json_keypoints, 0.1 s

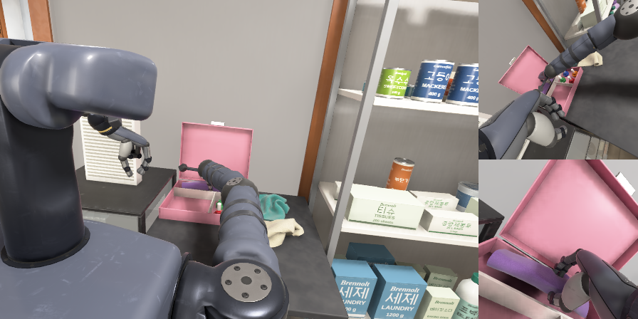R 854 -68 57, 41 -2 -91, 91 -5 41, 30, tips 14 20 124, 25 65 126, 7 66 125, -10 43 56, -22 41 51. L 490 101 242, 0 0 -100, -78 62 0, 16, tips 15 -31 124, 24 -62 125, 7 -62 125, -10 -40 66, -21 -39 60. Base. Camera -184 -211 545, 94 3 -33, 7 -99 9
{"right": {"points": [805.2, -65.6, 166.6, 831.0, -66.7, 46.8, 876.9, -69.1, 67.2], "thumb": [13.9, 20.0, 124.2], "index": [24.7, 64.5, 126.2], "middle": [7.1, 66.1, 125.0], "ring": [-9.9, 43.0, 56.0], "little": [-21.6, 41.4, 51.1]}, "left": {"points": [489.8, 100.9, 362.3, 475.4, 112.5, 242.4, 503.9, 90.0, 242.3], "thumb": [15.0, -31.1, 124.1], "index": [23.7, -62.2, 125.3], "middle": [6.5, -62.5, 124.9], "ring": [-9.9, -40.0, 65.8], "little": [-21.0, -39.1, 59.8]}, "base": [0.0, 0.0, 0.000]}

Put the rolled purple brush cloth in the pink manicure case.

{"right": {"points": [805.1, -65.7, 167.4, 837.9, -67.2, 50.6, 869.9, -68.9, 64.9], "thumb": [16.9, 40.0, 120.2], "index": [22.7, 51.5, 122.2], "middle": [6.1, 57.1, 122.0], "ring": [-9.9, 43.0, 56.9], "little": [-20.9, 40.6, 51.8]}, "left": {"points": [489.4, 100.8, 362.5, 475.1, 112.4, 242.5, 503.5, 90.0, 242.4], "thumb": [14.9, -30.6, 124.2], "middle": [6.3, -62.7, 125.4], "ring": [-10.0, -39.9, 65.7], "little": [-20.8, -39.1, 59.9]}, "base": [0.1, 0.0, 0.000]}
